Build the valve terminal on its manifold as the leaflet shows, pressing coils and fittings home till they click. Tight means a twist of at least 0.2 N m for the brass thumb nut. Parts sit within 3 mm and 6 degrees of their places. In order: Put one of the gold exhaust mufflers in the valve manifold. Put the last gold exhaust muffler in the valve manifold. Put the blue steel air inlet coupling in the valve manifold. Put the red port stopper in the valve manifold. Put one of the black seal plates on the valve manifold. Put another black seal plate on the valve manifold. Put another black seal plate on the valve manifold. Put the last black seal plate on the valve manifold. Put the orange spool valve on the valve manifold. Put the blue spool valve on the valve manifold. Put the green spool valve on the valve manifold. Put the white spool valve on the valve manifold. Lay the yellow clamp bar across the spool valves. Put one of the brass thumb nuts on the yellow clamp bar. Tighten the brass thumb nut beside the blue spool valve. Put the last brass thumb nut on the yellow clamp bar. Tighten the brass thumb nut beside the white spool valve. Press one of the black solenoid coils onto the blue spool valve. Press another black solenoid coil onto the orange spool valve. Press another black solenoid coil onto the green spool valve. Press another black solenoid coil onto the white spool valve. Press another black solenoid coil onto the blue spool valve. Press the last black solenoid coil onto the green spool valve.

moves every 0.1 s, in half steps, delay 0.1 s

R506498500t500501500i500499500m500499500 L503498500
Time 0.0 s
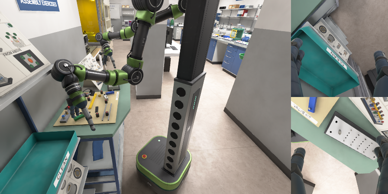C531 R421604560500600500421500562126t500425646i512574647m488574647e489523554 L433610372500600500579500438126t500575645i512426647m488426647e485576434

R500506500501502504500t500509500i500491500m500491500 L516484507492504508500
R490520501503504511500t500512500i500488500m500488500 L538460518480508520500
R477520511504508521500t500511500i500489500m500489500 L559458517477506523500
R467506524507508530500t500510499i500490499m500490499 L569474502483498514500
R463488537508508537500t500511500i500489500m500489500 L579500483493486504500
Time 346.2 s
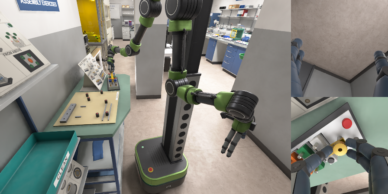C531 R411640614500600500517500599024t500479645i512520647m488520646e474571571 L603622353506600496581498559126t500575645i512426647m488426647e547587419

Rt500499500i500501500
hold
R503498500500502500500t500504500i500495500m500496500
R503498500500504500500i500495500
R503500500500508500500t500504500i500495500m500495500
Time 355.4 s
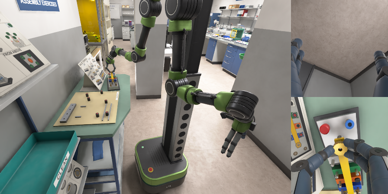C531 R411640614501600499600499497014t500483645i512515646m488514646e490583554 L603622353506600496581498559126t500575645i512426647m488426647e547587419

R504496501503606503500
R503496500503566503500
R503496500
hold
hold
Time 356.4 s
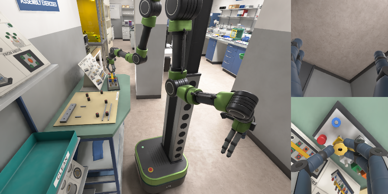C531 R411640614500600500591500459016t500482645i512516646m488515646e491584550 L603622353506600496581498559126t500575645i512426647m488426647e547587419

R504498499500386500500t500497500i500503500m500504500
R501498499501374501500i500503500
R501498499500370503500
R500498500499370501500
R500498500499368501500t500501500i500502500m500501500
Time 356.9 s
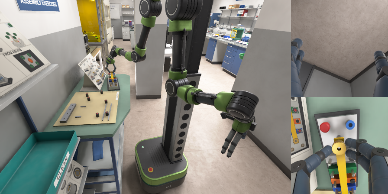C531 R411640614500600501590500543023t500478645i512519646m488518646e486581559 L603622353506600496581498559126t500575645i512426647m488426647e547587419

R500498500499368501500t500500501m500502500
R503498500499370499500t500499500
R503496500499378499500t500499500i500501500m500502501
R503496497499412499500
R503496497497452500500
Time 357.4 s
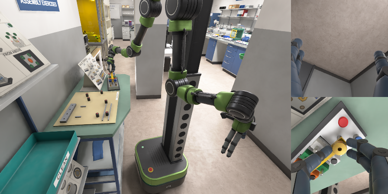C531 R411640614499600501524500597026t500478645i512521646m488521647e475573570 L603622353506600496581498559126t500575645i512426647m488426647e547587419

hold
hold
hold
hold
R500498500500502500500t500504500i500495500m500495500
R500500500500506500500
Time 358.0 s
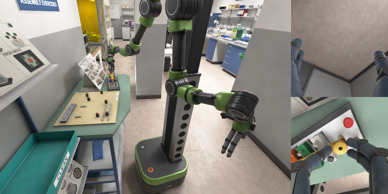C531 R411639614500600500516501599026t500478645i512521647m488521647e474572570 L603622353506600496581498559126t500575645i512426647m488426647e547587419

R500500500500508500500t500504500i500495500m500494500
R500500500500516500500t500504500i500498500m500495500
R500498500500548500500t500503499i500497499m500497499
R500500500500584500500t500510496i500492497m500492497
R500498500500612500500t500516493i500488495m500487494
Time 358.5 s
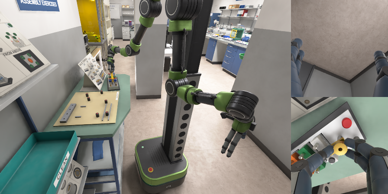C531 R411640614500600500533500594017t500482645i512516646m488516647e477574568 L603622353506600496581498559126t500575645i512426647m488426647e547587419

R501498499501624501500
R503496500501628501500i500489496m500488495
R503496500500628503500t500516493i500488496m500487495
R503496500500628503500
R503496500500628503500
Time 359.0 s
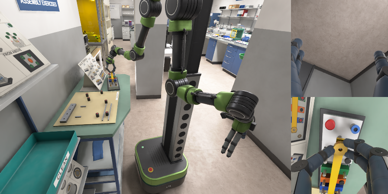C531 R410640614501600500594499533014t500483644i512515646m488515646e487581557 L603622353506600496581498559126t500575645i512426647m488426647e547587419

R503496500501628501500
R503496500503622503500
R503496500503586503500
R503496500503546503500
hold
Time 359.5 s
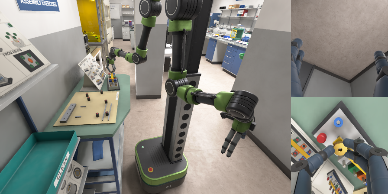C531 R411640615499600500589500455014t500483644i512515646m488514646e492584550 L603622353506600496581498559126t500575645i512426647m488426647e547587419

hold
hold
hold
R503496500500498500500t500508497i500494498m500494498
R503496500500488500500t500501500i500499500m500499500
